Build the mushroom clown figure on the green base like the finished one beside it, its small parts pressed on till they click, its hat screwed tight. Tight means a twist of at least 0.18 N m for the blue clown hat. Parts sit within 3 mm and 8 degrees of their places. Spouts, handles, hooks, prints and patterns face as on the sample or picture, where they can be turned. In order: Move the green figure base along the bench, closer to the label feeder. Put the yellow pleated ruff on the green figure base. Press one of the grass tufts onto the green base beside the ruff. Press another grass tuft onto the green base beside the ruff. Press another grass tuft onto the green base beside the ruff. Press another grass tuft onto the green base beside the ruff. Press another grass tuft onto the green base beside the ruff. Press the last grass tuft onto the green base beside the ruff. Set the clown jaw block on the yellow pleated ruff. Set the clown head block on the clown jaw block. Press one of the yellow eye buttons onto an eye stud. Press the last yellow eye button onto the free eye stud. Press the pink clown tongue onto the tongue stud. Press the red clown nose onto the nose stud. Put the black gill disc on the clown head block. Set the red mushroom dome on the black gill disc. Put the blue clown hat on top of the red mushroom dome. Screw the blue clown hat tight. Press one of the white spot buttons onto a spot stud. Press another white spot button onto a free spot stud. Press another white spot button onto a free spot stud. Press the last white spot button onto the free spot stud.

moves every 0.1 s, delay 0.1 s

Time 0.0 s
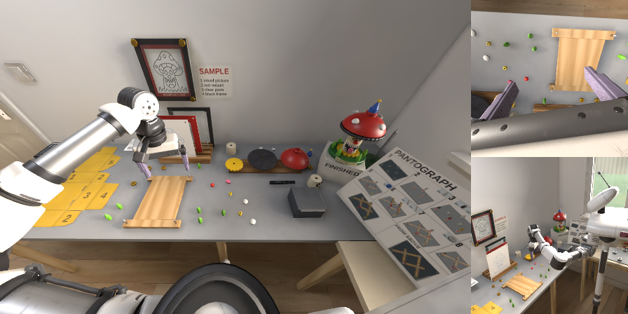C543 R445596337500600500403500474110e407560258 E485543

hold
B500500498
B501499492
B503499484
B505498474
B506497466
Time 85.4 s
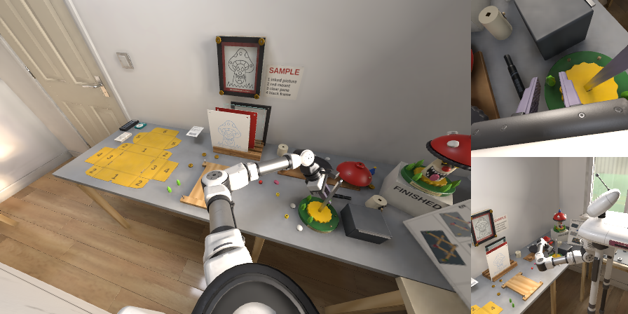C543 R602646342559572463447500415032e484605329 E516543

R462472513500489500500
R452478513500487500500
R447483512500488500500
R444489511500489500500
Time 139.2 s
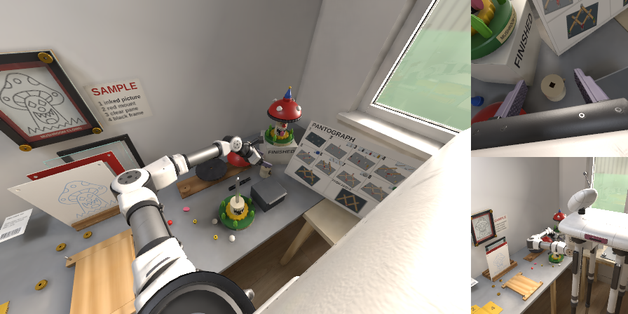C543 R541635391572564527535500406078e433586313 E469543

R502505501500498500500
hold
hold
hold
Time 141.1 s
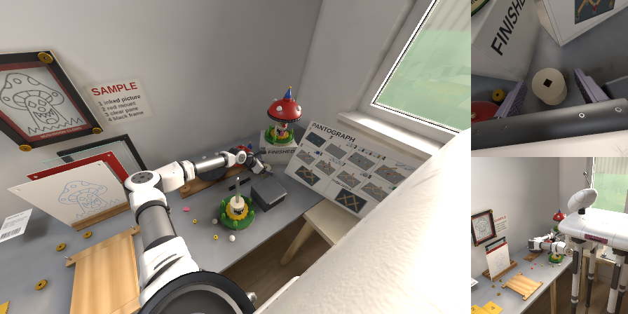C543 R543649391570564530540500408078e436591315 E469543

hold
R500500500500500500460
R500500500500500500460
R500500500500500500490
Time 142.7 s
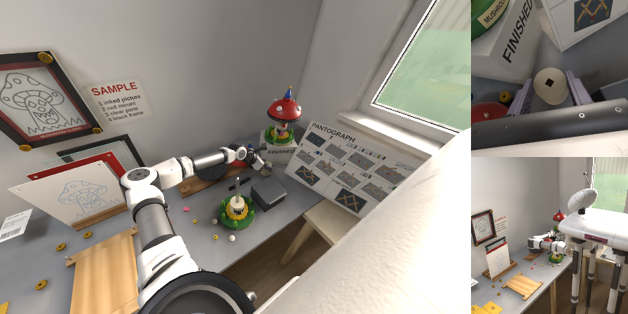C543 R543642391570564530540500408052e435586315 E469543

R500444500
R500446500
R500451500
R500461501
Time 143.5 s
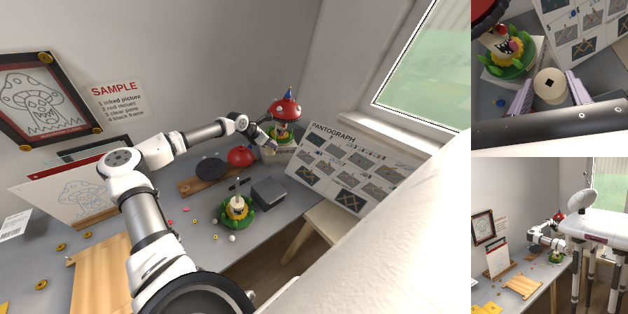C543 R543608391570565530540500408052e434569314 E469543

hold
hold
B499500500
B492504500
B479511500
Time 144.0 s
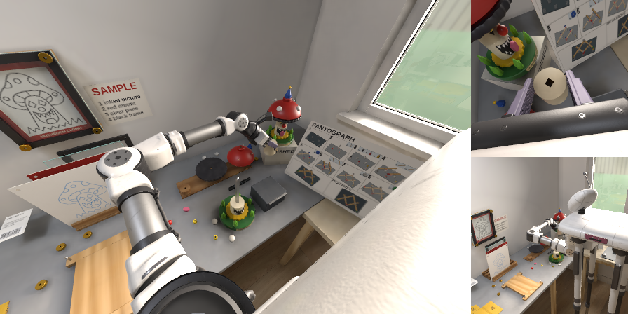C543 R543608391570565530540500408052e434569314 E469543

B465519500
B453524500
B447527500
B446528500
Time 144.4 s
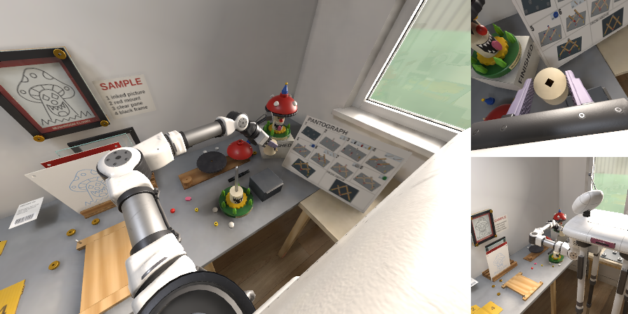C543 R543608391570564530540500408052e434569317 E469543

B451526500
B461521500
B474513500
hold
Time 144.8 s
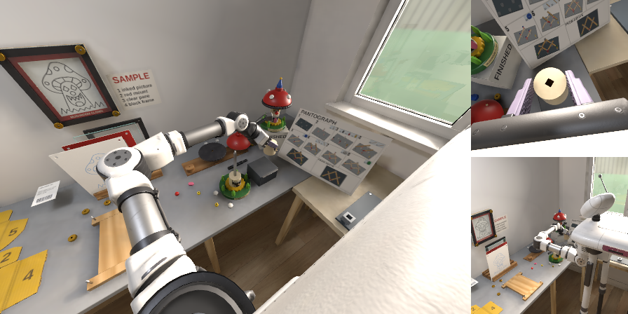C542 R543608392570564531540500408052e434569316 E469543

hold
hold
hold
hold
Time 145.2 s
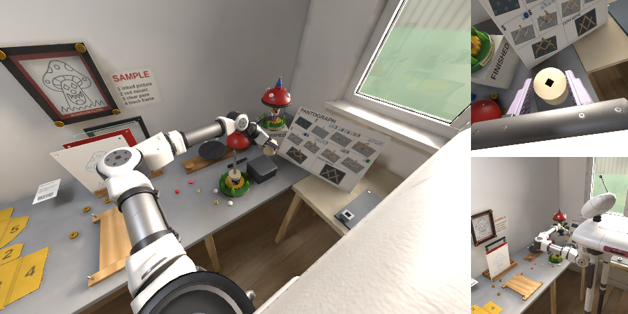C543 R543608391570565530540500408052e434569314 E469543

hold
hold
hold
hold
R497499499500502502500
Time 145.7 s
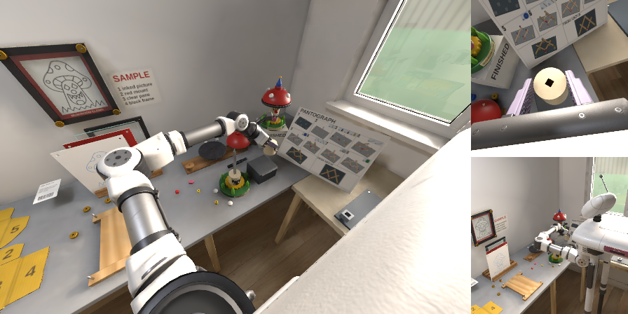C543 R543608391570565530540500408052e434569314 E469543

R492499499500505505500
R479495498499508509500
R466492497499510510500
R454487496499511510500
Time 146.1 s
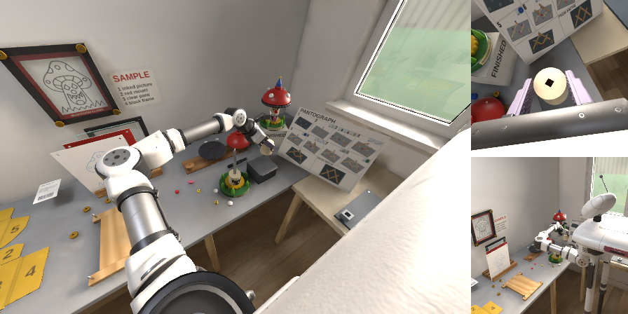C543 R538607391567570525533503406052e434568314 E469543

R449486495498511509500
R448485496498510507500
R447485496498509505500
R447485495497509503500
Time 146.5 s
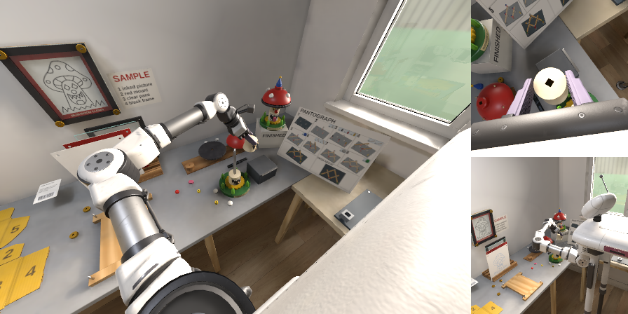C543 R521602390562577516520504402052e429566309 E469543

R448484495497509502500
R449484495497510500500
R449483494497511498500
R450483493497512495500
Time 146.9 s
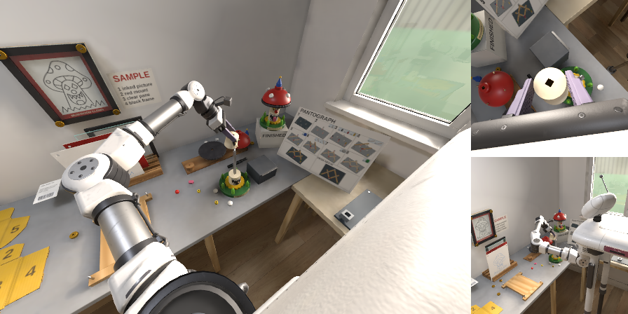C543 R497595388561579504505501400052e425566305 E469543

R452483492497513493500
R461484491498514491500
R471487490499515490500
R485491491500515491500
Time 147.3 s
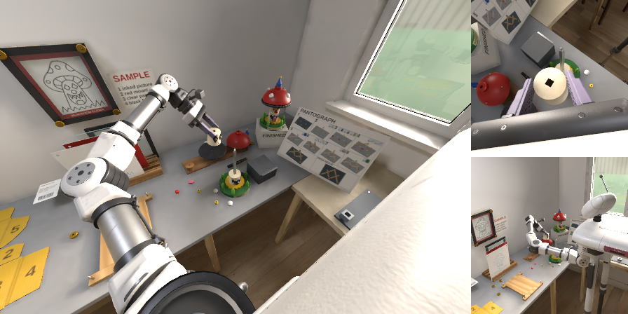C543 R479588385568572490487498401052e424568304 E469543

R495495492500514492500
R502497494500511494500
R505500495499508496500
hold
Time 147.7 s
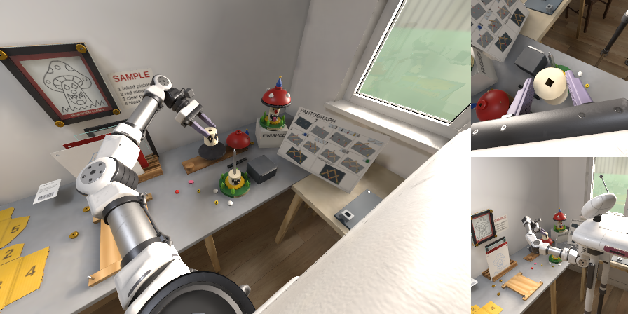C543 R477586382572565477470500405052e427571308 E469543

R502500499500502499500
hold
R500500500500500500500
hold
R506500499
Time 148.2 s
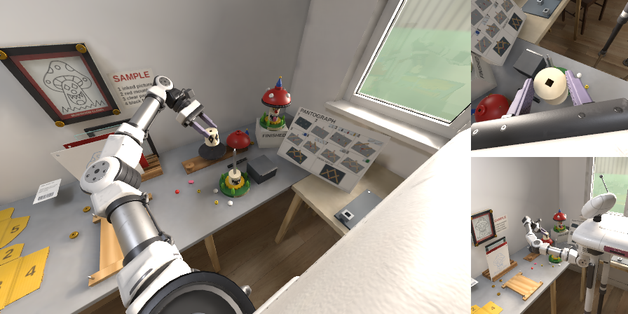C543 R478587381573564475467500406052e428572309 E469543

R515499495
R525499492
R531500490501500500500
R534500489e496501496
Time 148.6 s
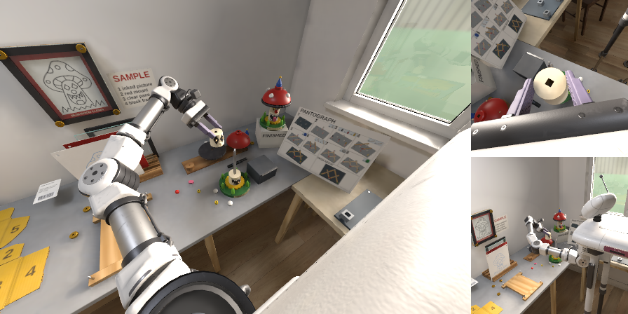C543 R485586379572564475467500405052e427572308 E469543

R535500488e497500497
R532501489500500500500e499498500
R528503491e500502500
R519507494
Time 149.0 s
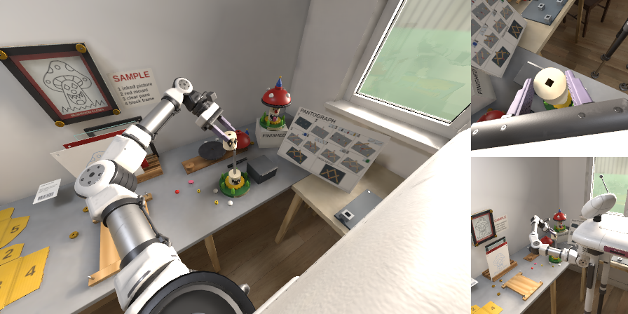C543 R498587374572565475467501406052e426573307 E469543

R510511497501500500500
R503510499
R500511500500500500500
R499512500
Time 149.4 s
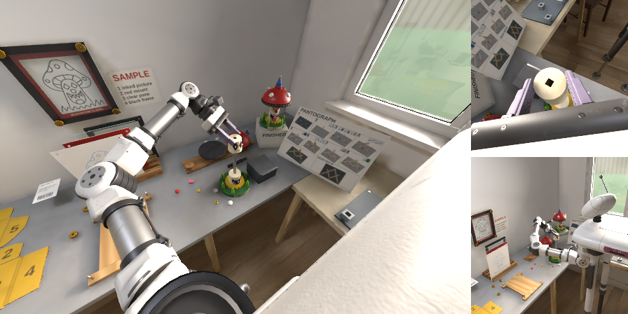C543 R502590373572565476467502406052e425574307 E469543

R499512500
R500509500
hold
hold
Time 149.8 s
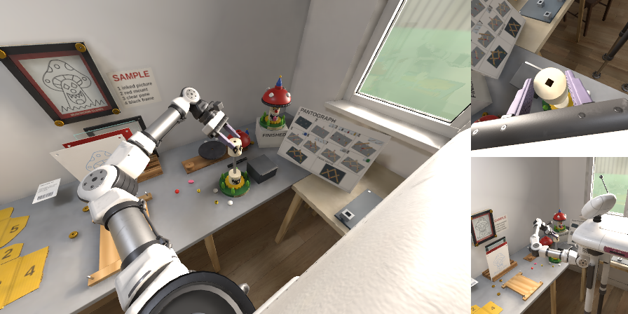C543 R502594373572565476467501406052e425576306 E469543

R500500500
hold
R500502500
R500509500
R500518500
R500527500
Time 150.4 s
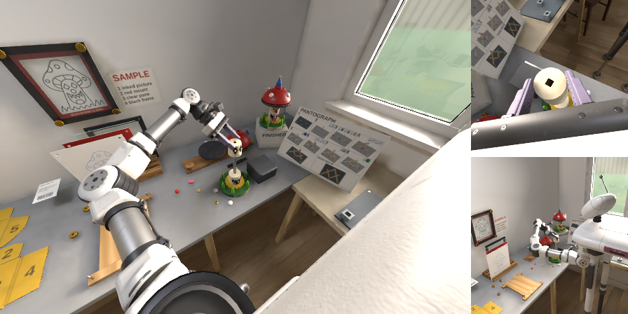C543 R502595373572565476467501406052e425577306 E469543

R500531500
R500533499
R500532499
R500532499
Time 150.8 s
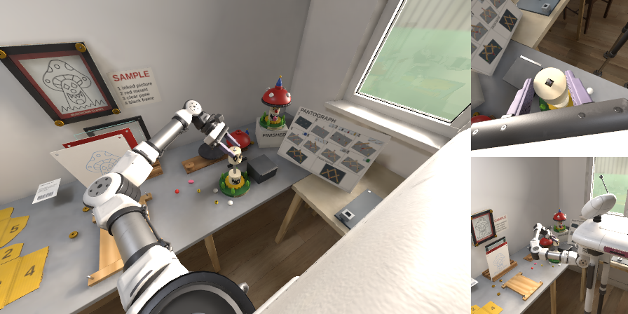C543 R502607373572565476467501406052e424583305 E469543

R501532499
R501530499
R501527499
R501519499e501507499
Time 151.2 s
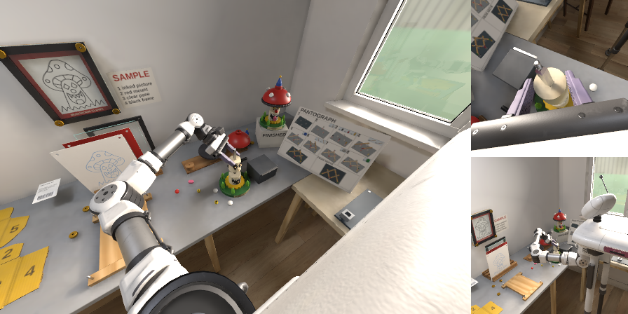C543 R502618373572565476467501406052e424590304 E469543

R500513499e501504500
R500510499e500501499
R501509499e500503499
R501505499
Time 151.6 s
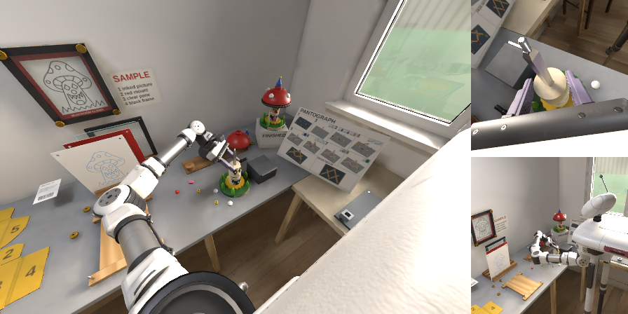C543 R501627373572565476467501406052e425593304 E469543

hold
hold
R501501499500500501515
R501500499
hold
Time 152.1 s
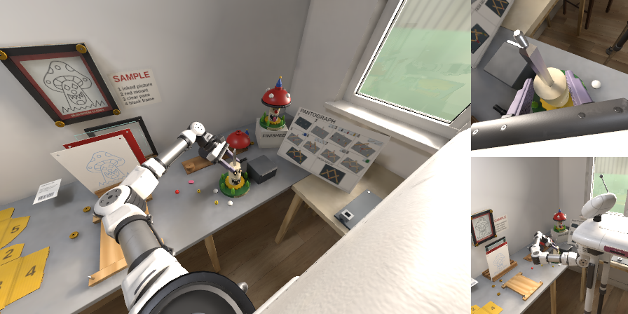C543 R502627373572565476467501405052e425593304 E469543

hold
hold
hold
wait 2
R492492503
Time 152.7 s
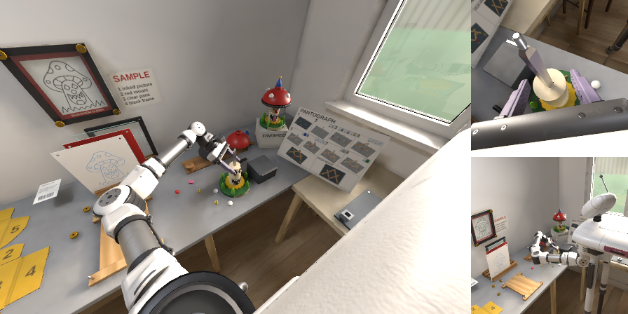C543 R502627373572565476467501406067e424593304 E469543

R484485506
R476478508
R474479506
R469488495500499501500
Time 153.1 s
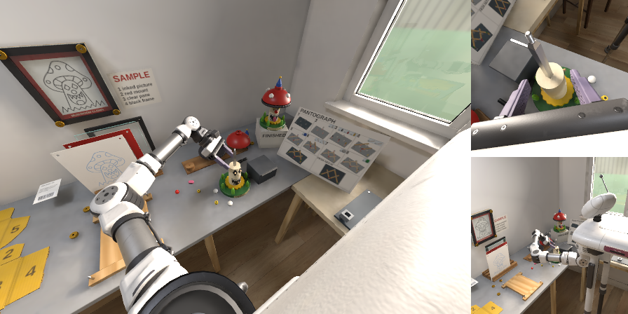C543 R495621375572565476467501406067e424590304 E469543

R467502481500498502500
R470518468500497502500
R477530462500497502500
R484537460500498502500
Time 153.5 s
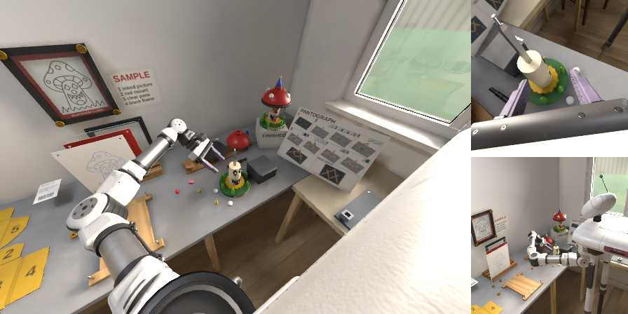C543 R483624367571567478470501405067e417590296 E469543

R488540461500498503500
R492540464500498503500
R495539469500498502500
R499533478500498502500
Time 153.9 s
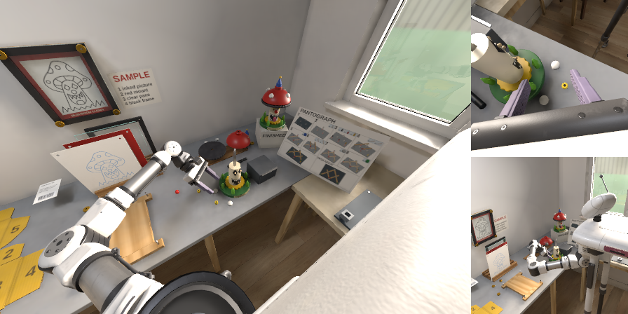C543 R479637354569569481473500404067e410599279 E469543

R501525487e497508486
R501513494
R500505498
hold
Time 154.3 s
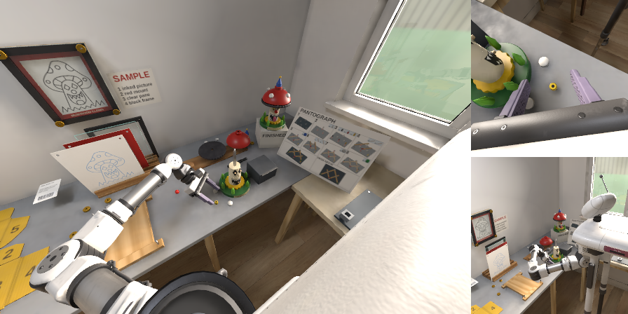C543 R479648347569571482475500403067e408603273 E469543

hold
R501508500500500500463
R503516499
R504523498
R504524498
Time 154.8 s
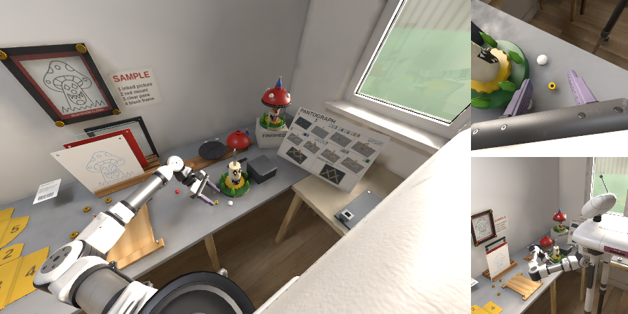C543 R479652347569571482475500403051e408604273 E469543

R502521499
R501516500
R500508500
hold
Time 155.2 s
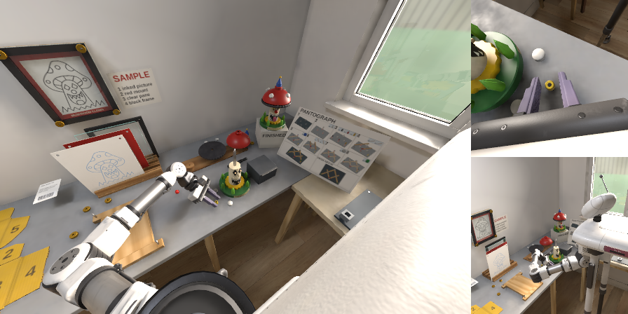C543 R480659347569570482475500403030e410608273 E469543

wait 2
R500500501500500500470
hold
R500500500
hold
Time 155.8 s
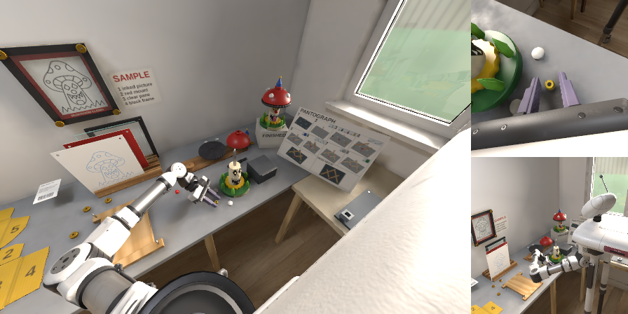C543 R480660347569571482475500403030e410609273 E469543

hold
hold
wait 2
R500491500501500501500
R500483501502500503500
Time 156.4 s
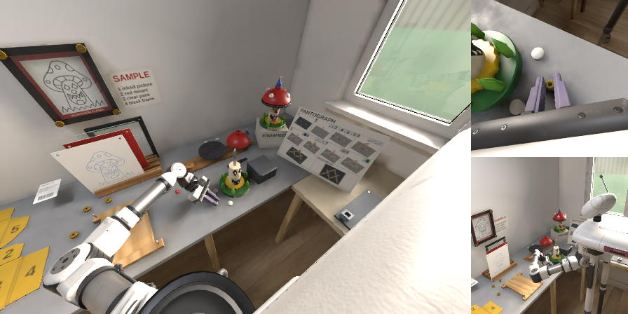C543 R480660347569571482475500403015e410609273 E469543

R502477502505500508500
R506478503507500513500
R510478504509501516500
R514480505510501517500
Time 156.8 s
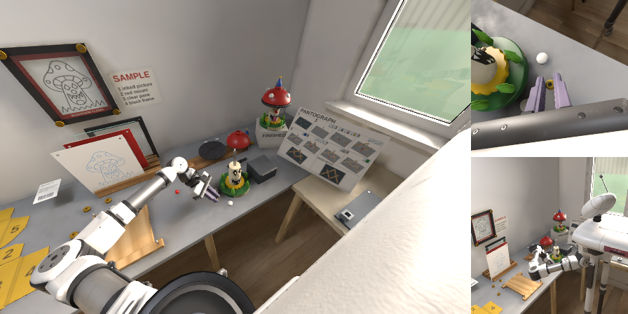C543 R481652347561578487475503403015e408601273 E469543

R516481506510500517500
R518482507510500517500
R519483507510500517500
R520484507510501517500
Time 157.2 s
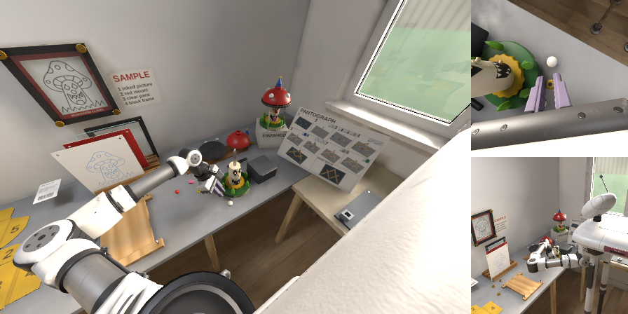C543 R487644350541591498473510404015e407588279 E469543

R520485508510500517500
R520485508509500517500
R521486508509500518500
R521486509510501518500
